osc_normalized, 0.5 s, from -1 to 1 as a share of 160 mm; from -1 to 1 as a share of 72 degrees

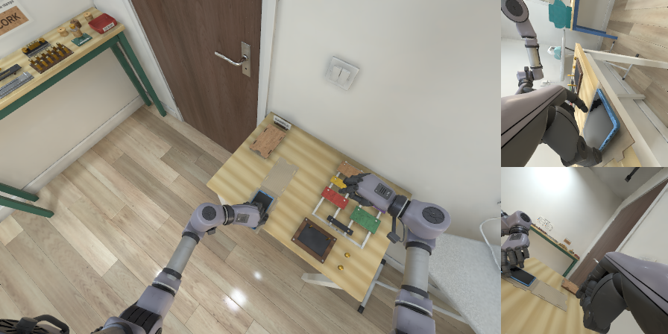R 529 -187 172, 22 52 -83, 32 76 56, 0, tips 21 44 80, 20 46 124, 5 43 75, -11 40 66, -27 38 60. L 424 61 22, 69 -18 -70, 17 98 -8, 45, tips 15 -6 125, 24 -88 126, 5 -44 73, -11 -40 65, -27 -37 59. Base. Head 18 65. Camera 218 19 846, 40 13 -91, 31 -95 0

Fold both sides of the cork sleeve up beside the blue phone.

[0.000, 0.000, 0.000, 0.000, 0.000, 0.000, 1.00, 0.000, 0.000, 0.000, 0.000, 0.000, 0.000, 0.000, 0.000, 0.000, 0.000, 0.000, 0.000, 0.000, 0.000, 0.000, -0.047, 0.010, 0.062, 0.004, 0.009, -0.014, -0.10, 0.000, 0.042, 0.000, 0.005, -0.036, 0.000, 0.000, 0.000, 0.000, 0.000, 0.000, 0.000, -0.003, -0.001, 0.006, 0.000, 0.000, 0.000, 0.000, 0.000]
